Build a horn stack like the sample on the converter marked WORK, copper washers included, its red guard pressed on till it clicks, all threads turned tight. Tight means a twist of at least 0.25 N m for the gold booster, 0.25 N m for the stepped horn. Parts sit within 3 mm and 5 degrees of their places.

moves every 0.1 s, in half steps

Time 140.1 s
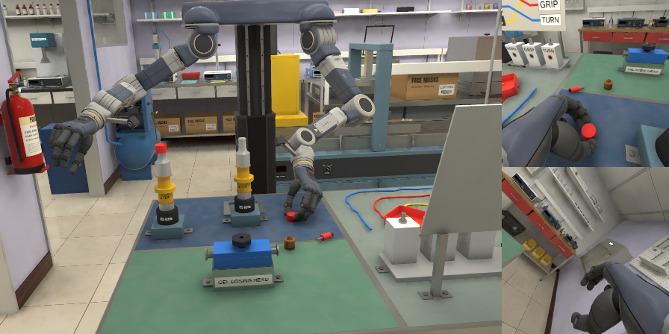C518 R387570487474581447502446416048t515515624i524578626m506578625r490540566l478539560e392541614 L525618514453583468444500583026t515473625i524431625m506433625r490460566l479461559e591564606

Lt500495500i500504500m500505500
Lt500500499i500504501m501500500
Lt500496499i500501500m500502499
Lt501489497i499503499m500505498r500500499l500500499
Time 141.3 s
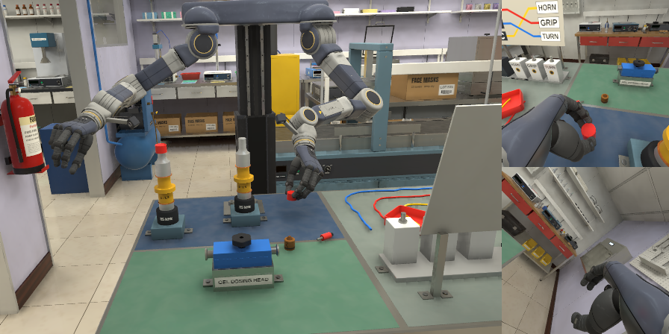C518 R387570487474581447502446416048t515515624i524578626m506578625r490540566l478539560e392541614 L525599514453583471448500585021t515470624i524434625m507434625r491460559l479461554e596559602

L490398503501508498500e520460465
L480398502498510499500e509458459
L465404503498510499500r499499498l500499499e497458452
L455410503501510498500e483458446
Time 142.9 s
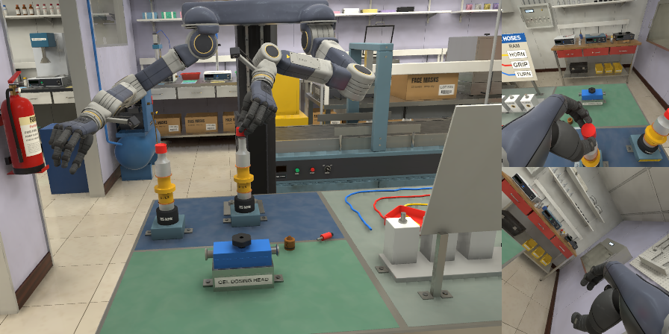C518 R388570487474581447502446416048t515515624i524578626m506578625r490540566l478539560e392542614 L492557515451585480464501593021t515470624i524434625m507434625r490457556l478459551e580536574

L503504505
L505508507
L505508507
R503496502 L505508504
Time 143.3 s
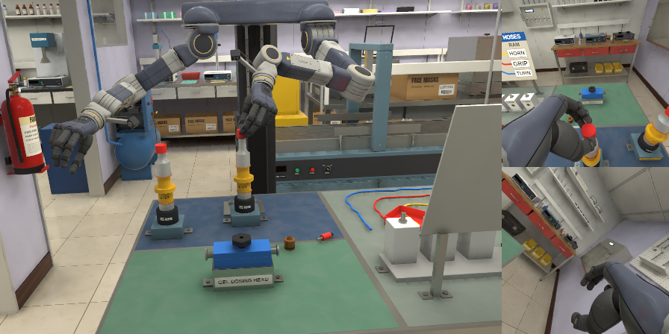C518 R387570487474581447502446416048t515515624i524578626m506578625r490540566l478539560e392542614 L492558516451585480464501593021t515470624i524434625m507434625r490457556l478459551e580537575

L503510502
L502508501e501496498
L502508501
L502506501t502483495i499507498m499510496
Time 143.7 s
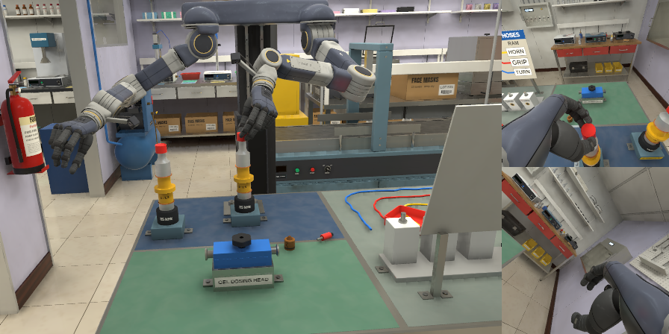C518 R387570487474581447502446416048t515515624i524578626m506578625r490540566l478539560e392541614 L492561516451585480464501593021t515470624i524434625m507434625r490457556l478459551e581537575

L503504502
hold
hold
L502504501t501480493i498509498m500510496
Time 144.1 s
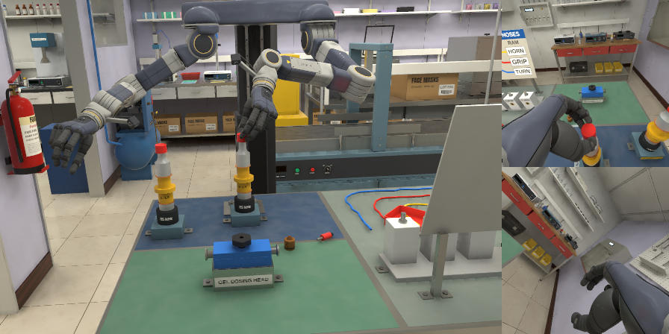C518 R387570487474581447502446416048t515515624i524578626m506578625r490540566l478539560e392541614 L492561516451585480464501593021t516471624i524434625m506435625r490457556l478459551e581537575

L502508501t502469488i498514496m500515494r500500501l500500501
L502506501t503468486i498515495m500516493
L502504501
L502506501t503468486r500500499
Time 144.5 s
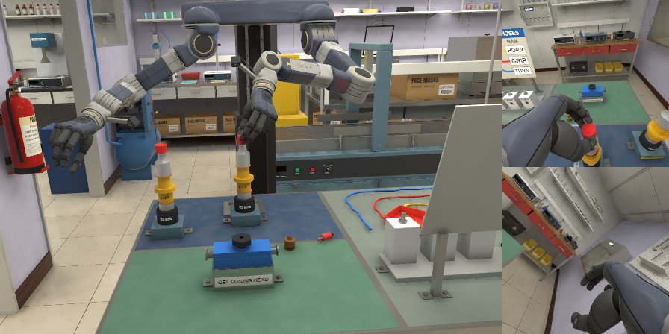C518 R387570487474581447502446416048t515515624i524578626m506578625r490540566l478539560e392541614 L492563516451585480464501593020t516470624i524435625m507435625r490457557l478459551e581538576

L502510501
L502514501
L502518501
L502522501
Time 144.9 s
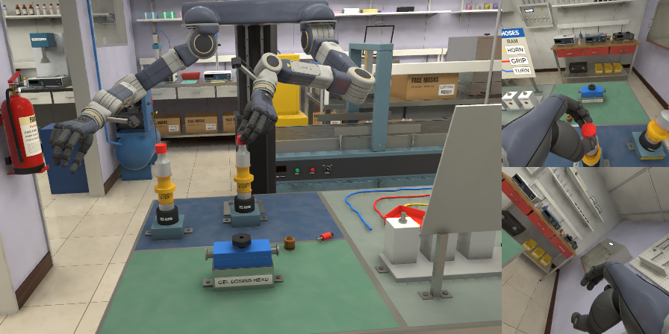C518 R387570487474581447502446416048t515515624i524578626m506578625r490540566l478539560e392541614 L492563516450584479465502593020t518470624i525435625m507435625r490457556l478459551e581539576

L502524501
L502526501t500468486l500500499
L502528501t501467486
hold
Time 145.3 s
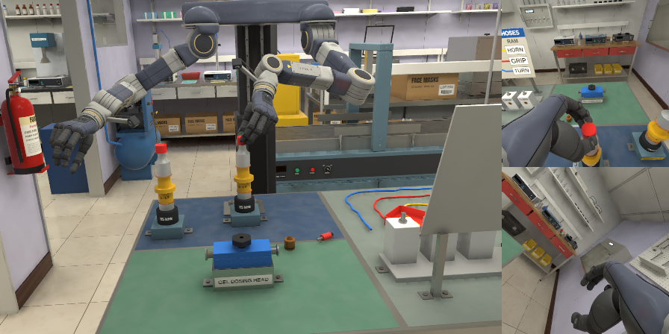C518 R387570487474581447502446416048t515515624i524578626m506578625r490540566l478539560e393541614 L492564516450584478465503594020t518470624i525435625m507435624r490457556l478459551e581540577

L502524501
L502516501
L500504500
L502496501
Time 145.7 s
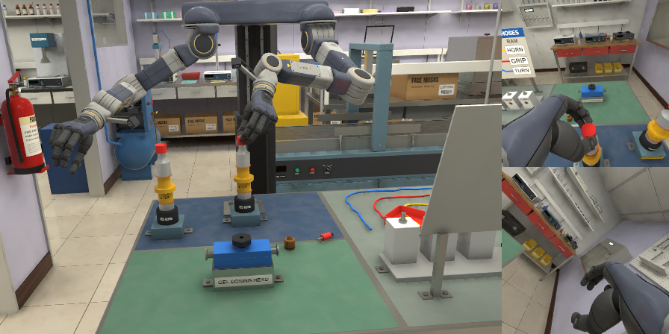C518 R387570487474581447502446416048t515515624i524578626m506578625r490540566l478539560e392541614 L492563516451585480465502594020t517470624i524435625m507435624r490457555l478459551e581539576

L502490501
L502490501e499488494
hold
hold
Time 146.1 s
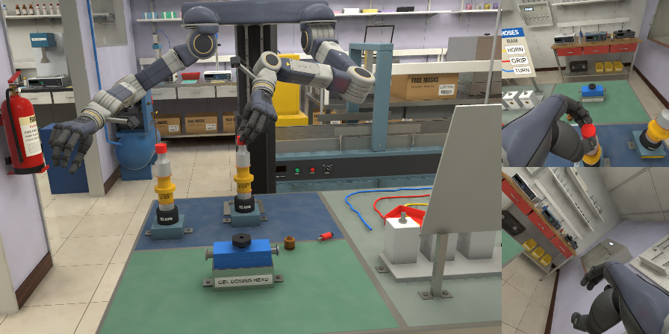C518 R387570487474581447502446416048t515515624i524578626m506578625r490540566l478539560e392541614 L492563516451585480464501593020t516470624i524435625m507435625r490457555l478459551e581538576

hold
L503496502t503474490i498511497m499512495
L503500502t501491498i499504499m500504499
Lt500501500i500499500m500499500
Lt500502500i500498500m500498500
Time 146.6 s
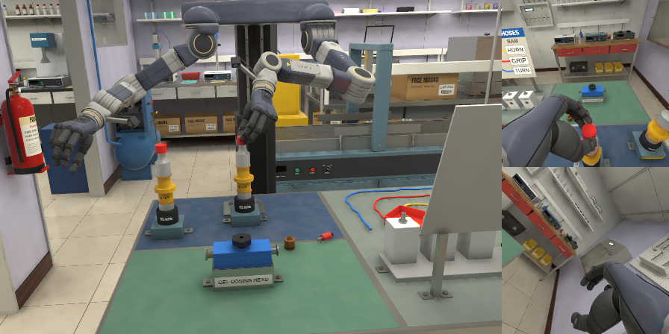C518 R387570487474581447502446416048t515515624i524578626m506578625r490540566l478539560e392541614 L492563515451585480464502593022t516472625i524435625m507435625r490457555l478459551e581538576

Lt500502500i500497500m500497500
Lt500503500i500496500m500496500
Lt499511499i500490500m500491500r500502504l501501504
Lt499509499i500493500l501501503
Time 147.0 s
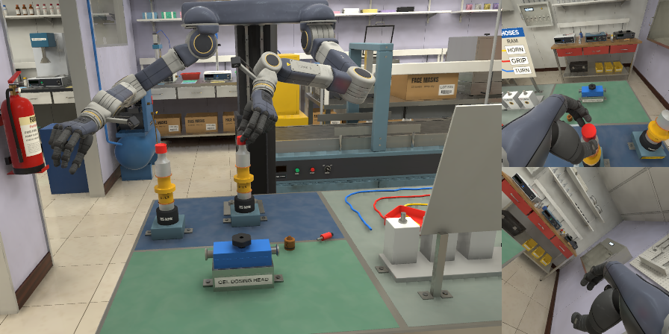C518 R387570487474581447502446416048t515515624i524578626m506578625r490540566l478539560e392541614 L492563515451585480464501593034t516477624i524428625m507429625r490458556l478459552e581538576

Lt499506500r500502507l501502505
Lr500500504l500501503
Lr500500502
L500496503t500499500r500500502l500500502
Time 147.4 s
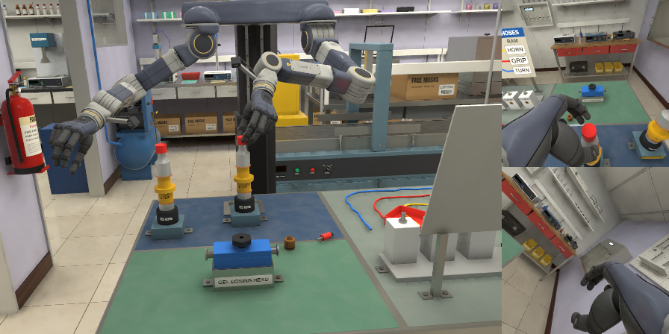C518 R387570487474581447502446416048t515515624i524578626m506578625r490540566l478539560e392541614 L492563515451585480464501593044t515484624i524424625m507424625r490459562l478461556e581538576

L500478503
L503458505r500500502l501500502
L511440519r500500502l501500502
L520432533e515472491
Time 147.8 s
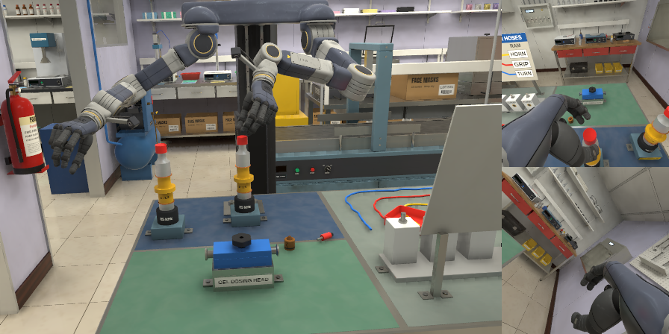C518 R387570487474581447502446416048t515515624i524578626m506578625r490540566l478539560e392541614 L493555517451585480464501593044t515483624i524424625m506424625r490459565l479461559e581536575

L532444556e528480499
L542464576e537498511
L545474579e535506517
L540480572e530506516
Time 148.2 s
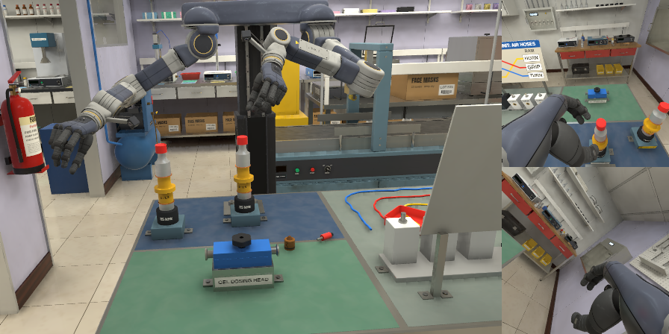C518 R387570487474581447502446416048t515515624i524578626m506578625r490540566l478539560e392541614 L501545531451585479464502593044t515483624i524424625m506424625r490459566l479461559e588534576

L530486556e521502512
L520492539
L511496519
L505498507
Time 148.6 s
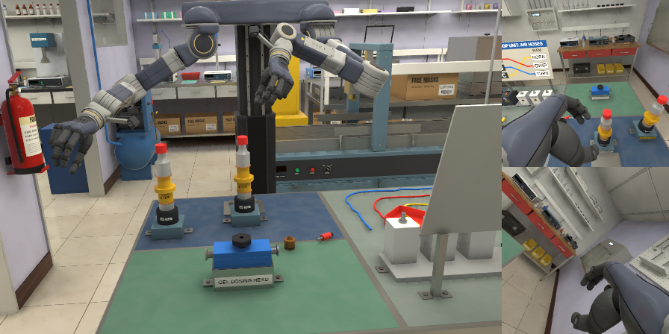C518 R387570487474581447502446416048t515515624i524578626m506578625r490540566l478539560e392541614 L506543539451585480464502593044t515483624i524424625m506424625r490459566l479461559e592534578

hold
hold
hold
hold
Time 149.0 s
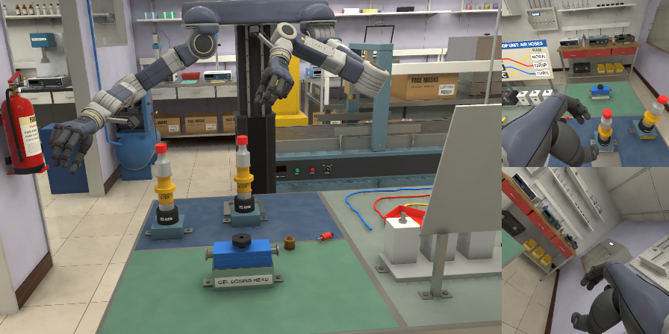C518 R387570487474581447502446416048t515515624i524578626m506578625r490540566l478539560e392541614 L506543540451585480464501593044t515483624i524424625m506424625r490459566l479461559e592534578

hold
hold
hold
hold
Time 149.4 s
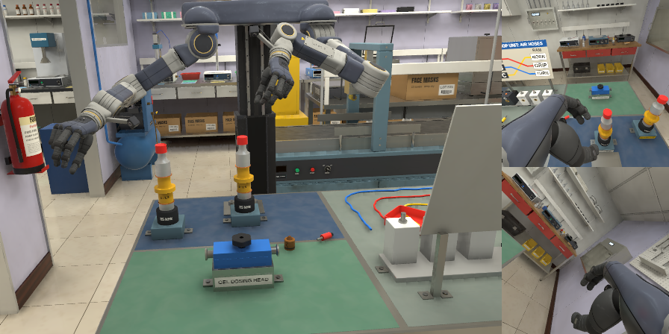C518 R387570487474581447502446416048t515515624i524578626m506578625r490540566l478539560e392541614 L506543540451585480464501593044t515483624i524424625m506424625r490459566l479461559e592534578

done
